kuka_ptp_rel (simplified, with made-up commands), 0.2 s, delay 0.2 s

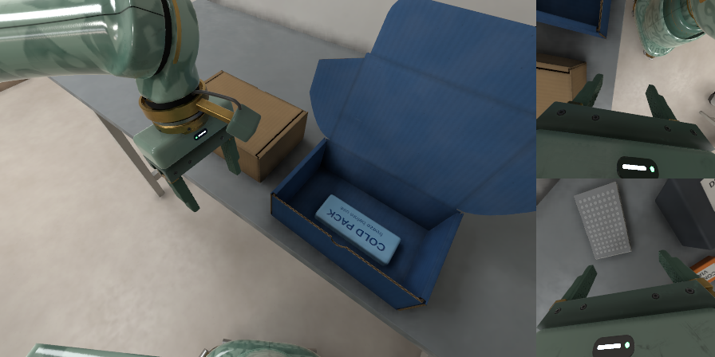R joints 86 64 -59 78 104 -115 101, 588 -531 70, 15 -20 -97, -81 -59 -1, 109. L joints 108 39 -83 127 137 -109 -1, 394 105 108, -10 -11 -99, -82 58 1, 76. Torso joints 189. Base. Camera 207 6 409, 56 5 -83, 9 -100 0

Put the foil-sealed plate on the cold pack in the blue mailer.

R: PTP_REL {A1 -0.82, A2 -0.49, A3 0.73, A4 -0.52, A5 -0.52, A6 0.00, A7 -0.26}
L: PTP_REL {A1 -0.09, A2 0.01, A3 -0.66, A4 -0.18, A5 -0.80, A6 0.58, A7 -0.60}
SET_torso({t1 2.0})
